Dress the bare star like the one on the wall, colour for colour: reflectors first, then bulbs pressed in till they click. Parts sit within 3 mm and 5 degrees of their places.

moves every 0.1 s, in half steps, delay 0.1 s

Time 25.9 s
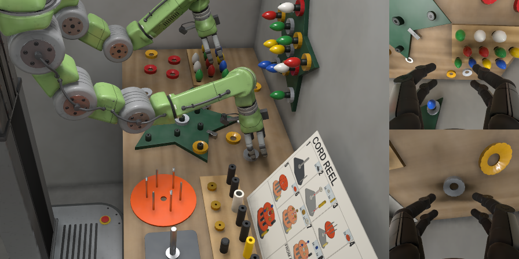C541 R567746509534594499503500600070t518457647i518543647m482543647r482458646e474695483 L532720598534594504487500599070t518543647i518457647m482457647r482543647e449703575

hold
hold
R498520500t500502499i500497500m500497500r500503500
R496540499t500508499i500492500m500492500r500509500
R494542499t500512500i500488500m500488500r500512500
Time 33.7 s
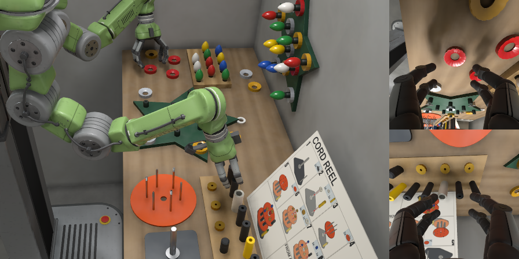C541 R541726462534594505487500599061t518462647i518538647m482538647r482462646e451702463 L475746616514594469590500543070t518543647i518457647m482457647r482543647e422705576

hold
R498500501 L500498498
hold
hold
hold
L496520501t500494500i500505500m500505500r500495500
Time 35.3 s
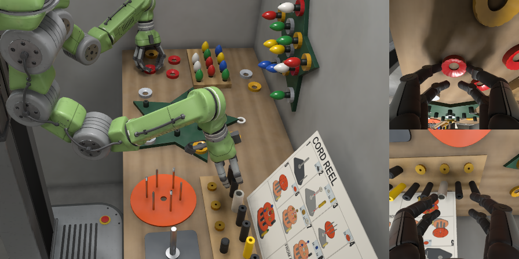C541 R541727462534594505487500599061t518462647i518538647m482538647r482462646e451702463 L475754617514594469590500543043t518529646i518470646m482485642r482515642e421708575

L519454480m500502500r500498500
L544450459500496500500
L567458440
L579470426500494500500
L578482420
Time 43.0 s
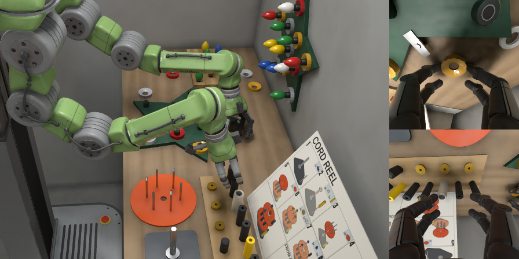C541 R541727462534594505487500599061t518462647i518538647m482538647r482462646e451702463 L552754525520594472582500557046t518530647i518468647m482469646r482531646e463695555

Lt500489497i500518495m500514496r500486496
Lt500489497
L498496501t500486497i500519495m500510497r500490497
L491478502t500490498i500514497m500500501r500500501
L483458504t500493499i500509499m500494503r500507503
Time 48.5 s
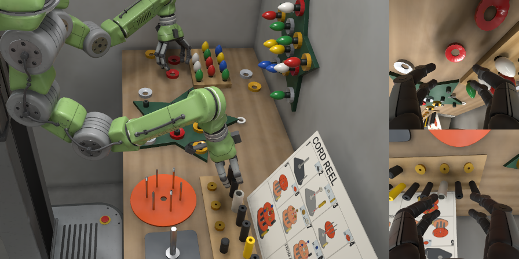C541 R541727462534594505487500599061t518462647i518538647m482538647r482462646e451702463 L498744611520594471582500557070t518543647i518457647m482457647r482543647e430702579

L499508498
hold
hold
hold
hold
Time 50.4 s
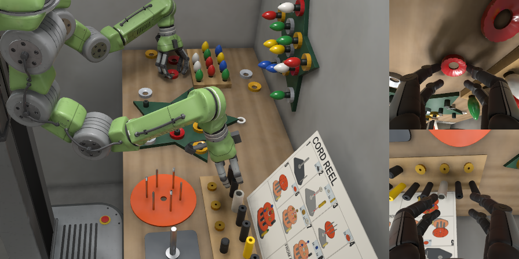C541 R541727462534594505487500599061t518462647i518538647m482538647r482462646e451702463 L498754611520594472582500557046t518529647i518468647m482471647r482529647e429706578

Lt500487497i500517496m500514496r500486496
L498494500t500487496i500519495m500514496r500486496
L499470498500498500500t500486497i500521495m500511497r500489497
L504440493500496500500t500486496
L516416477500488500500t500490498i500515497m500498501r500502501
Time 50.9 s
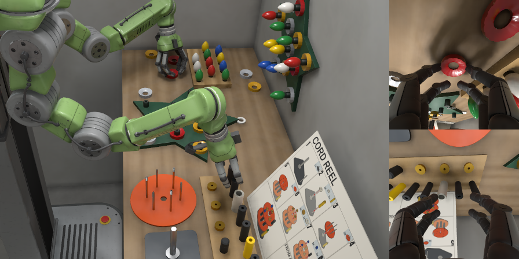C541 R541727462534594505487500599061t518462647i518538647m482538647r482462646e451702463 L498752611520594472582500557043t518527646i518469647m482487642r482513643e429706578

L530410458500480500500t500489497i500516496m500497501r500503501
L546428435500472500500
Re502498500 L560456417500466500500i500517496m500499500r500501500e511498478
L566484409498462500500t500487496i500519495m500502499r500497499
L569502407498462500500t500490498i500515497m500499501r500501501
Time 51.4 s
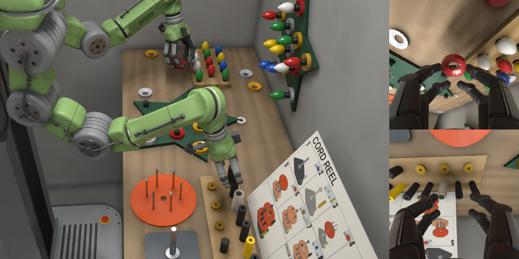C541 R541727462534594505487500599061t518462647i518538647m482538647r482462646e451702463 L505735601524594476572500570043t518528647i518469647m482486643r482514643e430701574

L569508407498462500500t500489497i500517496m500500501r500499500
L569510407499460498500t500488497i500519496m500501500r500499500
L569510407500460498500t500486496i500519495m500503499r500497499
L569512407500460498500t500487497i500518496m500502499r500499499
L571512406499460498500t500489497i500516496m500499500r500501500
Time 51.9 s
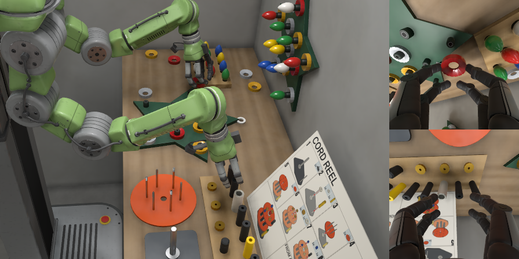C541 R541727462534594505487500599061t518462647i518538647m482538647r482463646e451702463 L525736575531594487540500591043t518528647i518469647m482487643r482512643e435702568

L569514407499462498500t500490497i500515497m500497501r500504501
L568514411500462498500t500491498i500513498m500495502r500505502
L562516418500466500500i500513497m500496501
L542522444498476500500t500488497i500518496m500501500r500498500
L518524475499488498500t500487496i500520495m500505498r500495498
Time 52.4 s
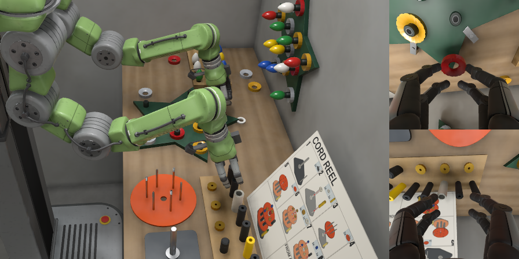C541 R541727462534594505487500599061t518462647i518538647m482538647r482462646e451702463 L543740552533594498508499600043t518528647i518469647m482484644r482516644e448699560

L501520496t500486496m500506498r500494498
L498510501t500491498i500514497m500498500r500502500
Lt500495499i500509499m500491503r500509503
L500500502500500500500i500508499m500490503r500510503
hold
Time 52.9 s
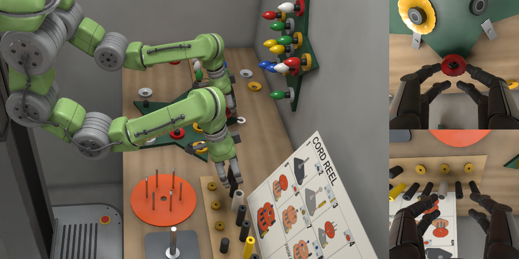C541 R541727462534594505487500599061t518462647i518538647m482538647r482462646e451702463 L546744549534594499503500600043t518528647i518469647m482485644r482514644e449700558

Lt500493498i500511497m500499500r500501500
Lm500501499
Lm500502499
Li500511498
hold
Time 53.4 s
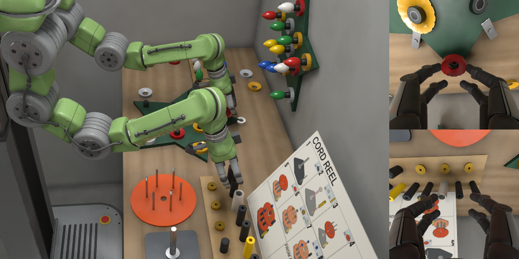C541 R541727462534594505487500599061t518462647i518538647m482538647r482462646e451702463 L546744549534594499503500600043t518528647i518469647m482480645r482520645e449699558

L498500501r500499500
L497500503
hold
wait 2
L498500501
L497504503
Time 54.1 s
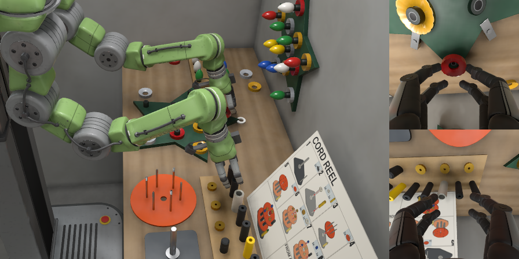C541 R541727462534594505487500599061t518462647i518538647m482538647r482462646e451702463 L546744549534594499503500600044t518528647i518469647m482480645r482519645e449700559

L497514503
L498522501
L498524500
L498524501t500492498i500512497m500501500r500499499
L498514501t500491498i500514497m500503500r500497499
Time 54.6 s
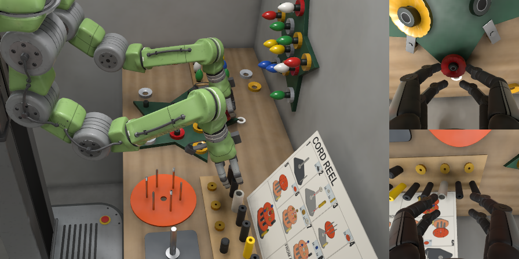C541 R541727462534594505487500599061t518462647i518538647m482538647r482462646e451702463 L546749549534594499503500600044t518528647i518469647m482480645r482519645e449701559

Lt500492499i500512498m500501500r500499500
L496500501t500493499r500501501
hold
Lm500499500r500501500
hold
L498500501t500496499i500506499
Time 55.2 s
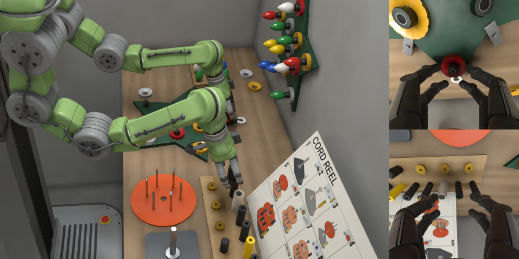C541 R541727462534594505487500599061t518462647i518538647m482538647r482462646e451702463 L546750549534594499502500600043t518528647i518468647m482482645r482519645e448701559

Lt501500500i500500501m500501500
L498502501t500501500i500499500m500499500r500501500
L498500501t500502500i500499500m500498500r500502500
Lt500503500i500498499m500497500r500503500
L498496501t500503500i500497500m500497500r500504501
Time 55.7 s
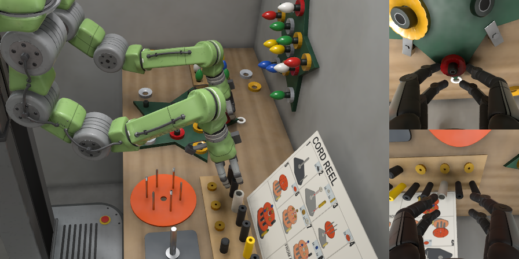C541 R541727462534594505487500599061t518462647i518538647m482538647r482462646e451702463 L546750550534594499503500600046t518529647i518467647m482481645r482519645e448701559

L503486507501500496500t500507499i500492499m500487501r500514501
L512466519500498490500t500512500i500488500m500481502r500519502
L527458541500494482500m500481502r500518501
L545466564499492471500i500495500r500512501
L556482579500492465500i500500499m500494500r500506500
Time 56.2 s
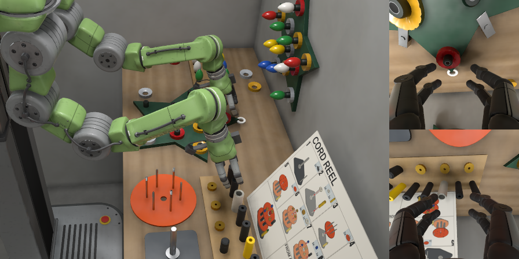C541 R542727462534594505487500599061t518462647i518538647m482538647r482462646e451702463 L548746552538592500502500600066t518539647i518458647m482466646r482534647e448701560

L558492585501492461500i500502500
L560498586503490462500i500502500
L560502586503490462500t500500499
L559504583503490462500
L557506581505490462500
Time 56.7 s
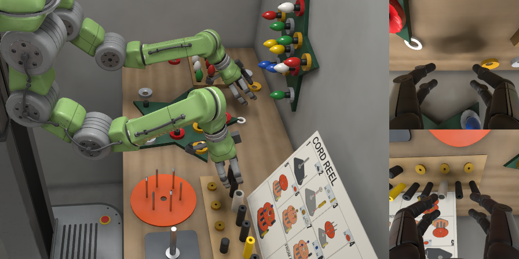C541 R541727462534594505487500599061t518462647i518538647m482538647r482462646e451702463 L565743574566575504493500600071t518543647i518456647m482458647r482543647e447704566

L548508569503492468500
L534508549503494476500
L518506529504496484500
L506504510502498492500
hold
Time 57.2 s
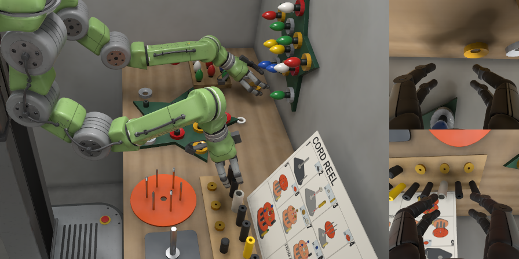C541 R542727462534594505487500599061t518462647i518538647m482538647r482462646e451702463 L577744590581557510487500599070t518543646i518457647m482457647r482543647e449706570

hold
hold
hold
L496520499
L497538497
L497540495
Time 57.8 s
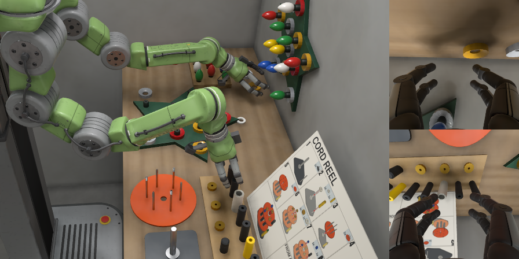C541 R541727462534594505487500599061t518462647i518538647m482538647r482463646e451702463 L577746590582556511487500599070t518543646i518457647m482457647r482543647e449706570

L497522497
L486512499
L478504499
L472500498
L470498495
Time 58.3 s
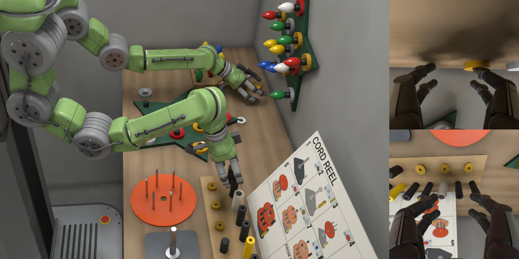C541 R542727462534594505487500599061t518462647i518538647m482538647r482462646e451702463 L575752589582557511487500599070t518543646i518457647m482457647r482543647e448707569

L474498496
L482496498
L487478503499498504500
L490460508498496510500
L485460519495494519500
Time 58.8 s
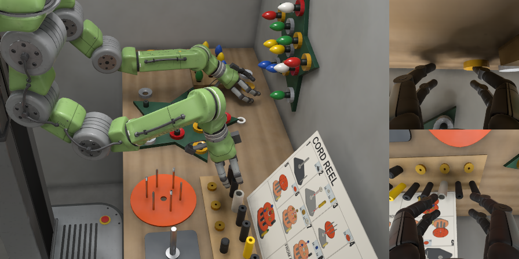C541 R541727462534594505487500599061t518462647i518538647m482538647r482463646e451702463 L569751589581557511487500599070t518543646i518457647m482457647r482543647e442709568

L479474528495490532500
L485484538494488536500
L497490538493488537500
L515496534491488537500
L527496527492488533500
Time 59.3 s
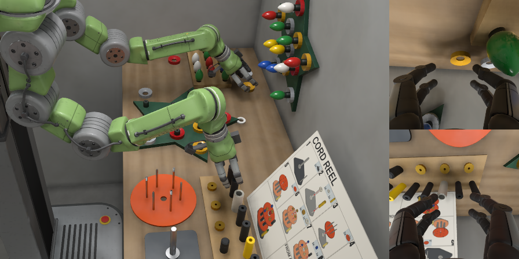C541 R541727462534594505487500599061t518462647i518538647m482538647r482462646e451702463 L566746596564576514479500598070t518543646i518457647m482457647r482543647e451703571

L525498516494490525500
L517498508496494518500
L506498501498498510500
hold
hold
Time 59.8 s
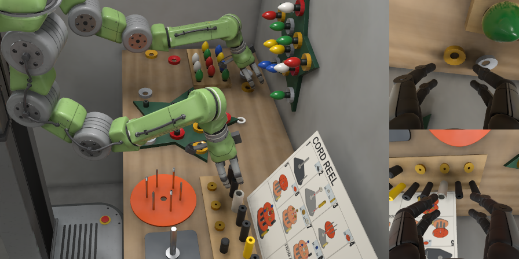C541 R542727462534594505487500599061t518462647i518538647m482538647r482462646e451702463 L571746600546588514472500596070t518543646i518457647m482457647r482543647e466692575

hold
hold
L500500500
hold
L498510500t500494500i500505500m500506500r500495500
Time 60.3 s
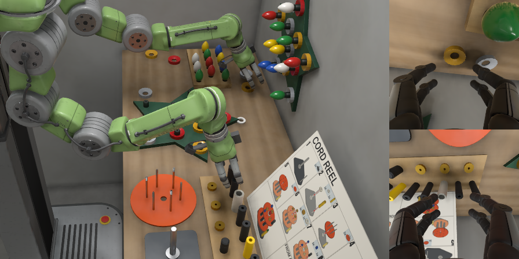C541 R541727462534594505487500599061t518462647i518538647m482538647r482462646e451702463 L571746600546588514472500596070t518543646i518457647m482457647r482543647e466691575

L498530500t500489500i500511500m500511500r500489500
L498540500t500488500i500512500m500512500r500488500
L498532500t500488500i500512500m500512500r500488500
L498518500t500499500i500502499m500502499r500497499
Lt500495499i500508498m500508498r500492498
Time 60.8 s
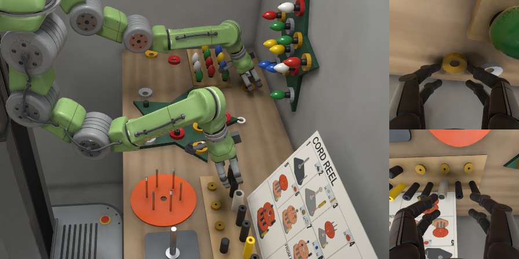C541 R541727462534594505487500599061t518462647i518538647m482538647r482462646e451702463 L571752600546588513472500596049t518532646i518467647m482467647r482533647e467692575

Lt500494499i500510498m500508498r500492498
Lt500492498i500512498m500510498r500490498
Lt500491498i500513497m500509498r500491498
Lt500489498i500515497m500508498r500492498
L493486496500498500500t500488497i500517496m500507498r500493498
